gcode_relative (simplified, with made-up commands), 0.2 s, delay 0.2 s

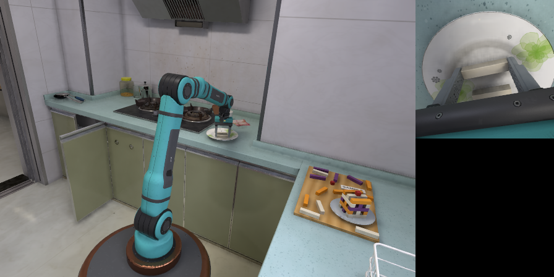R 749 -53 405, 0 0 -100, -41 91 0, 71. Base. Camera -697 -561 1030, 85 36 -39, 41 -91 6

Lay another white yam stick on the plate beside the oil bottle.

G91 G1 X0.1 Y0.3 Z-0.2 A0.0 B0.0 C-0.2 S68.8
